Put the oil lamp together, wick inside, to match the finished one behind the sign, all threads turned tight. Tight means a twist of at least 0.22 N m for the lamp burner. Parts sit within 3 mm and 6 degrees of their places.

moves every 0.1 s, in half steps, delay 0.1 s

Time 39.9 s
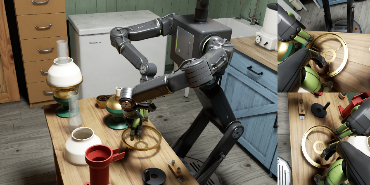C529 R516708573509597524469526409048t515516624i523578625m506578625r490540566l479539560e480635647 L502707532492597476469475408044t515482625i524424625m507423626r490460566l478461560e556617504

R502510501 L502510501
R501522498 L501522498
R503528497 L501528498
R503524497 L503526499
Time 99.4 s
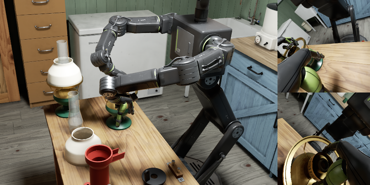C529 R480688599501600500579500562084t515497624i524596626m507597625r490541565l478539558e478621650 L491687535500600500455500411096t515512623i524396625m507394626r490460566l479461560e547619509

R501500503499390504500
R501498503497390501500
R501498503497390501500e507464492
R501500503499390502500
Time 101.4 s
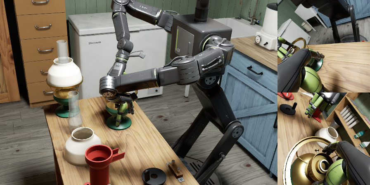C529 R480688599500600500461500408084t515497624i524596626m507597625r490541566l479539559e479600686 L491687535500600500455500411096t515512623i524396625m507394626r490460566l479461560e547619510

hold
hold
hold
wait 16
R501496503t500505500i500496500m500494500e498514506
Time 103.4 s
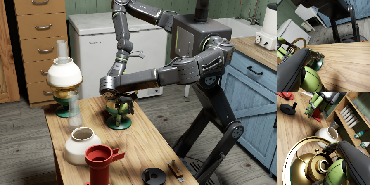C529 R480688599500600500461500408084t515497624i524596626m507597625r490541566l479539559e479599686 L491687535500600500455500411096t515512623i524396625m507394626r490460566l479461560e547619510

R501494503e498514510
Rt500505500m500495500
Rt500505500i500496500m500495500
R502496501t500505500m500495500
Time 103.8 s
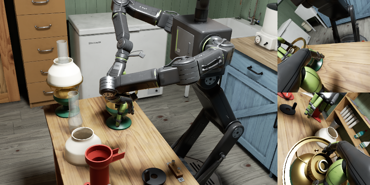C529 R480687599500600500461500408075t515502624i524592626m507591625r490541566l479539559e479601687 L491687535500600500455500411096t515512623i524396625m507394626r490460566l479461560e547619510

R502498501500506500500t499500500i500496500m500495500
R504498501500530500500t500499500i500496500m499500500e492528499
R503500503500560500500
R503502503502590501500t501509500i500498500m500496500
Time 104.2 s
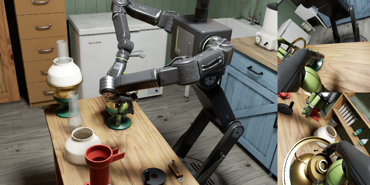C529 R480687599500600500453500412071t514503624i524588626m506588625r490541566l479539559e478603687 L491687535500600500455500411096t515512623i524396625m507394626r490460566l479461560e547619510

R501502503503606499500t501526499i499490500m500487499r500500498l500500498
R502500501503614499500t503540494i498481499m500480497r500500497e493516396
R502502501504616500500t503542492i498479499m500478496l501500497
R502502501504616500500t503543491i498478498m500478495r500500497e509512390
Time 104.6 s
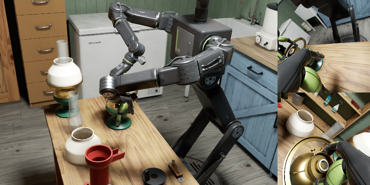C529 R480687599501600499406501467067t515506625i524588626m506587625r490541564l479539558e476609673 L491687535500600500455500411096t515512623i524396625m507394626r490460566l479461560e547619510

R501502503504614500500r500500497l501501498
R501504503504614500500l500500498
R501504503503616499500r500500497l500500498e517520429
R501504503503616499500e522498433
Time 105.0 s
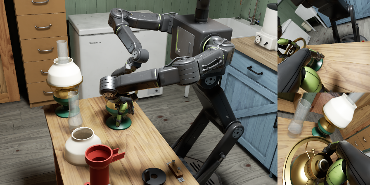C529 R480687599500600500413500549066t514506625i525587626m506587625r490541561l479540555e478614653 L491687535500600500455500411096t515512623i524396625m507394626r490460566l479461560e547619510

R501506503503616497500r500501497l500501498e522490444
R501506503503616497500
R501504503501616498500
R501506503501614498500t505543491r499501498l500501499
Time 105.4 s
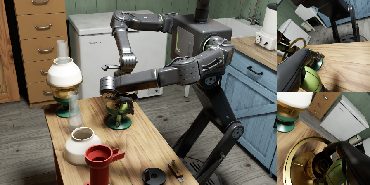C529 R480688599499600500480500598066t514507625i525587626m506587625r490541558l479541552e481614643 L491687535500600500455500411096t515512623i524396625m507394626r490460566l479461560e547619510

R499506502503614499500
R499506502503616499500
R501504503501616498500e484518541 Le497504501
R499504502501616496500
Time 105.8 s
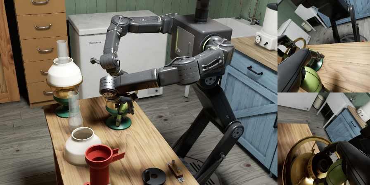C529 R480688599499600500560500580066t514507625i525587626m506587625r490542556l478542551e480620646 L491687535500600500455500411096t515512623i524396625m507394626r490460566l479461560e547619510

R499504502501616496500
R501504503501618498500
R501504503501614498500
R501504503500600496500
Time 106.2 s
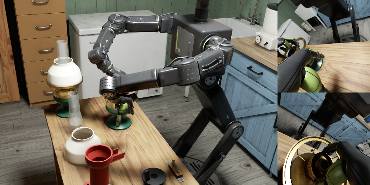C529 R480688599499600501600501507066t515506625i525587626m506587625r490542556l478542551e475621662 L491687535500600500455500411096t515512623i524396625m507394626r490460566l479461560e547619509

R502504501500580496500
R502504501499548497500
hold
Rt509543491r500501499l500500499
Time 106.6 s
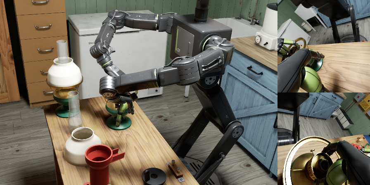C529 R480689599499600501588501453066t512506624i525587626m506587625r490542556l478542551e475620676 L491687536500600500455500411096t515512623i524396625m507394626r490460566l479461560e547619509

hold
hold
hold
hold
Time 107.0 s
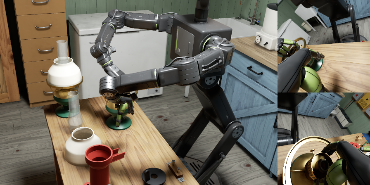C529 R480689599499600501588501452066t513506625i525587626m506587625r490543555l478542550e475620677 L491687535500600500455500411096t515512623i524396625m507394626r490460566l479461560e547619509

hold
hold
Rt509543490i496478497
hold
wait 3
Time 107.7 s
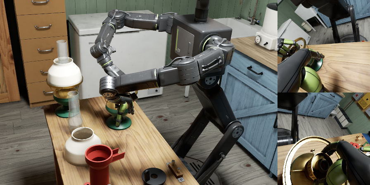C529 R480689599499600501588501452066t514506624i524587625m506587625r490543555l478542550e475620677 L491687535500600500455500411096t515512623i524396625m507394626r490460566l479461560e547619509

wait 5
Rt509544491
hold
hold
R501502503499514497500
R501504503499530497500
R501504503498540499500
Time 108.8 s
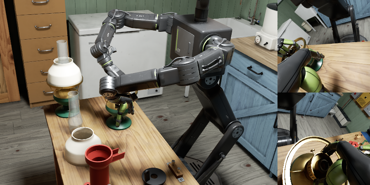C529 R480689599500600501585501447066t514506624i524586625m506587625r490543555l478542550e475620677 L491687535500600500455500411096t515512623i524396625m507394626r490460566l479461560e547619509

R502504501498542499500
R502504501497532497500
R500504500496518499500t511544491
R500504500498508499500
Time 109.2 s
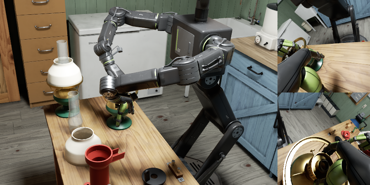C529 R481689599500600501571501430066t513506624i525586625m506587625r490543555l478542550e475618683 L491687536500600500455500411096t515512623i524396625m507394626r490460566l479461560e547619509

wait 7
R499502502t505523499i498489500m500489499
R499500502t499500500i500499500m500499500
Rt500498500i500502500m500502500
Rt501496500i500504500m500504500
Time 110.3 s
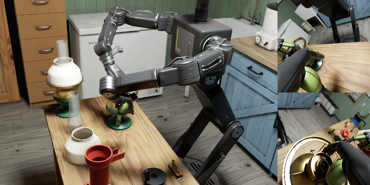C529 R481689599500600501570501428068t515505624i525587626m506587625r490543555l478542550e475617684 L491687535500600500455500411096t515512623i524396625m507394626r490460566l479461560e547619509

Rt501490499i499510500m500510500r500499502l500499501
Rt500487499i499513500m500516500r500498506l501498505
Rt500492500i499509500m500509500r500499504l501499504
Rt500498501i500502500m500502500r500498504l501498504
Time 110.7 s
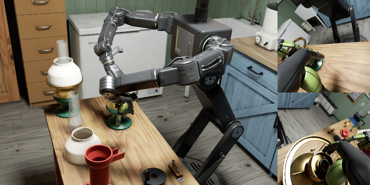C529 R480689599501600500569500428089t516494624i524598626m506598626r490541558l478540552e475618684 L491687535500600500455500411096t515512623i524396625m507394626r490460566l479461560e547619509

Rt500502501i500498500r500499505l501499504
hold
Rt500502500r500501503l500501503
Rr500500502l500500501
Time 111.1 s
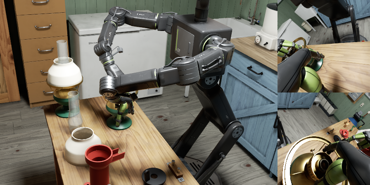C529 R481689599501600500569500428092t515493625i524600626m506600625r490540564l479539558e475618684 L491687535500600500455500411096t515512623i524396625m507394626r490460566l479461560e547619509

Rl500500501
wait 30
Rt500501500i500499500
R504494501t500505500i500496500m500496500
R506490502499500502500i500496500
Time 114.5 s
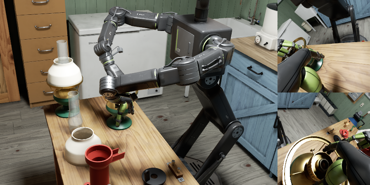C529 R480689599501600500569500428091t515494624i524600626m506600626r490540566l479539559e475618684 L491687535500600500455500411096t515512623i524396625m507394626r490460566l479461560e547619509

R504490501t499505500i500496500m500495500
Rt499505500i500496500m500495500
Rt500505500i500496500m500495500
Rt500505500i500496500m500495500
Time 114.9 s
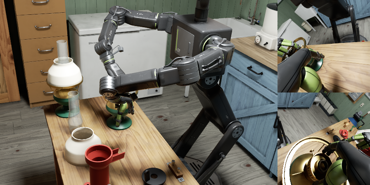C529 R481688599500600500569500428079t515501624i524594626m506595625r490540566l479539559e475617684 L491687535500600500455500411096t515512623i524396625m507394626r490460566l479461560e547619509

Rt500505500i500496500m500495500
Rt500499500i500496500m500495500
Rt500499500i500496500m500495500
R504500501t500508500i500498500m500497499
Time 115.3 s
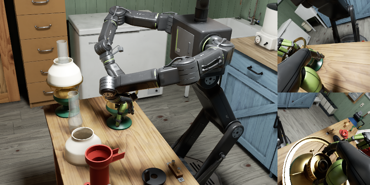C529 R481688599500600500569500428071t515504624i524589626m506589626r490540566l479539559e475617684 L491687535500600500455500411096t515512623i524396625m507394626r490460566l479461560e547619509

R501504503500504500500t501526498i499491500m500491498r500501498l500501498
R501508503500508500500t503541493i499483499m500484497r500500497l501500497
R502506501500516500500t503544491i498480498m500481496r500500497l501501497
R504508501500524500500t504545490i498478498m499478496r500500497l501501498
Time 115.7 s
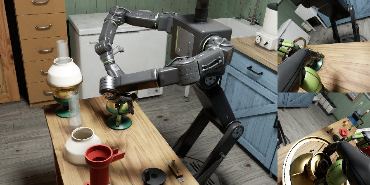C529 R481688599500600500567500426067t514506624i524588625m506587625r490540564l479539558e476617685 L491687535500600500455500411096t515512623i524396625m507394626r490460566l479461560e547619509

R502508501500528500500t506544490r500500497l501500498
R503508499500528500500t510544490r500500497l500500498
R500508500501520498500t513544490m499477496r500500497l500500498
hold
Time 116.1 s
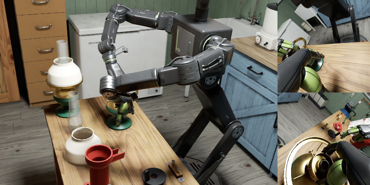C529 R481688599499600499553500415065t507507624i525587625m507588625r490540561l479540555e476614688 L491687536500600500455500411096t515512623i524396625m507394626r490460566l479461560e547619510

R499508502t516544490i496479498r500501497l500501498
Rt517544490m498476495l500501498
hold
Rt518544490r500501499l500501499
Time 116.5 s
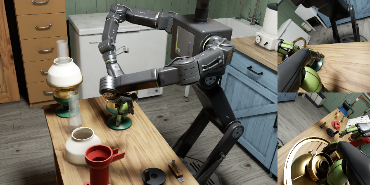C529 R481688599500600499551499414065t508507624i526587625m508588625r490541558l479541552e476614688 L491687535500600500455500411096t515512623i524396625m507394626r490460566l479461560e547619510

hold
hold
Rt517545489m498477495r499501499
hold
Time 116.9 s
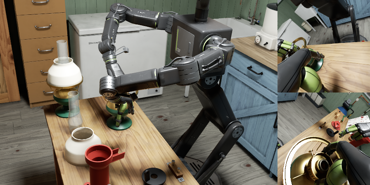C529 R481688599500600499551500414066t512507624i525587625m507587625r490542557l478542551e476614688 L491687535500600500455500411096t515512623i524396625m507394626r490460566l479461560e547619510

Rt512537494i497482499m499482497r500501499
R503504503500504500500t503514500i499493500m500493500r501500500
R503502503t497499500i501500500m501501500
R502500505t497497500i501502500m501503500
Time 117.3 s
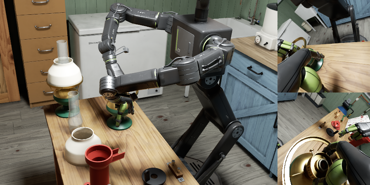C529 R481688599499600499551500414067t516506624i524588625m506587625r490542556l478542551e476613688 L491687535500600500455500411096t515512623i524396625m507394626r490460566l479461560e547619509

R502498505t498496499i500504500m500505500
Rt500485499i499514500m500515500r499499502l500500502
Rt501488500i499512500m500515500r499498506l500498505
Rt501494500i499506500m500506500r499500505l500499503
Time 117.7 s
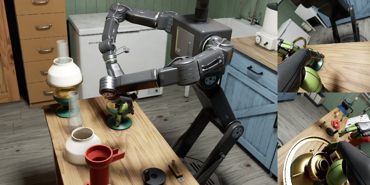C529 R481688599500600500550500413082t513499624i525596626m507595625r490542557l478542552e476613688 L491687535500600500455500411096t515512623i524396625m507394626r490460566l479461560e547619509

Ri499498500m500498500r500500503l501498505
Rt501502500r500500502
Rr500500502
Rr500500502l500500502
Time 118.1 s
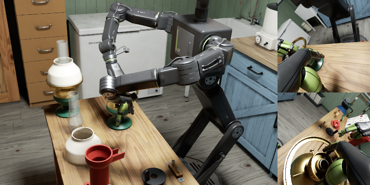C529 R481688599500600499550500413092t514493624i524600626m507600625r490541562l479539557e476613688 L491687535500600500455500411096t515512623i524396625m507394626r490460566l479461560e547619509

Rr500500502 Li500498499
Rr500500502 Lt500504499i499493498m500497499r500500501
Lt500512494i499487493m499490494r499497516l500501507
Rr500499501 Lt500519489i498481488m498486491r496472543l498492531
Lt500519486i498480485m498480485r494432543l494455544
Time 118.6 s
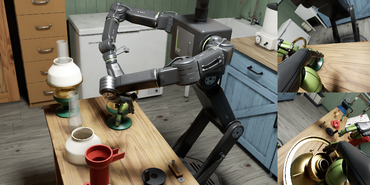C529 R481688599500600499550500413092t515493624i524600626m507600625r490541565l478539559e476613688 L491687535500600500455500411096t515516621i523390622m506390624r490460571l479462561e547619509

Lt500513489m498486489r497416520l489419520
Lm499491492r501438495l491427494
Lt500502497l497462482
Lr502491494l502490491
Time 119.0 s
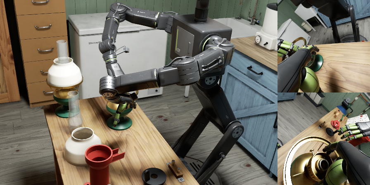C529 R481688599500600499550500413092t515493624i524600626m507600625r490540566l478539559e476613688 L491687535500600500455500411096t515536607i521371608m504371610r486378610l469388597e547619509

R502494501 L499498502500502500500t500496504i500508507m500507506r500503504l504503503
R502482501 L493502502500512500500t500489509i500511509m500511509r500510509l503504504
R501470503 L484506502500528500500t500491507i500505502m500501500r500506505l501501501
R501464503500498500500 L471512502500552500500t500499501i500505503m500504503r500505503l500502502
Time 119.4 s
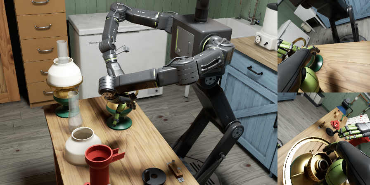C529 R481687599500600499550500413092t515493624i524600626m507600625r490540566l478539559e477612688 L490687535500600500452500412096t515532611i521377613m504376614r487375610l471382592e545620511

R500462506500492500500 L461516502499572502500t500501500m500503503r500502502
R496460522500476500500 L458516503499582502500t500501500m500504504
R490460537500458500500 L462512504498586499500t500497502m500502502
R484462552499438502500 L464510503498588499500t500496502m500501501r500501500
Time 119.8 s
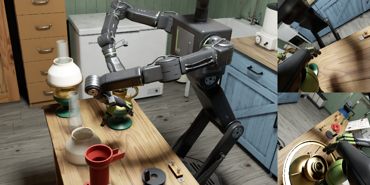C529 R480679601500600500557500418092t515493624i524600625m507600625r490540566l478539559e477610690 L482691535500600501417500444096t515529614i521381616m504380617r487380614l471384593e530625526

R480466561497426501500 L467510502497588501500t500489505i500506503m500505502
R480474563498420499500 L468508500499586502500t500498501i500500501m500501500
R478482560500418500500 L470506501499586502500i500499500
R479490558502418501500 L470506499497588501500t500504498m500498499e491502524
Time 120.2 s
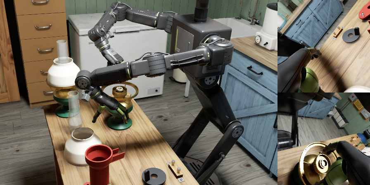C529 R476672613500600498590499455092t515493624i524600625m507600625r490540566l478539559e477613690 L474693536500600501400500505096t515521617i521384618m504383618r487381614l471384594e521629545

R477496558501418503500 L469506496497588501500i500499499
R478500556501418503500 L468508498499588502500
R477504558501418503500 L468506498499588502500
R477508558502418501500e501480481 L470506499500586500500
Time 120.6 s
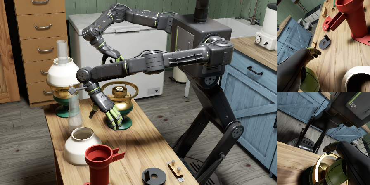C529 R471671626500600499599500514092t515493624i524600625m507600625r490540566l478539559e476613686 L466695536500600500424500565096t515525616i521382617m504381617r487381614l471384594e520627547

R476510561502418501500e507452483 L468504498500586500500
R472510566499418502500e510446495 L467504498502586501500e514486465
R471510568499422502500e508468512 L466504499502586501500e521500457
R473508563501438503500e506488524 L462506498501586503500e522506459
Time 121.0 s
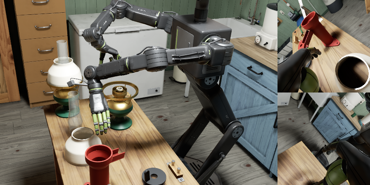C529 R465673639501600499573500568092t515493624i524600625m507600625r490540566l478539559e477606685 L459697535501600500479500598096t515525616i521382616m504381617r487381614l471384594e522621541

R480506550501458503500e506494524 L458506498501584503500
R491502529502478501500e504496512 L454506497501582503500
R498498510e500502500 L454504497501572503500
L463504496501544503500
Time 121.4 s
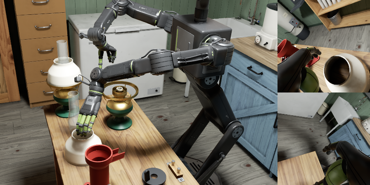C529 R460674650501600499547500588092t515493624i524600625m507600625r490540566l478539559e479604690 L449698535501600500541500591096t515525616i521382616m504381617r487381614l471384594e526621532

L472502495
L486500499
hold
hold
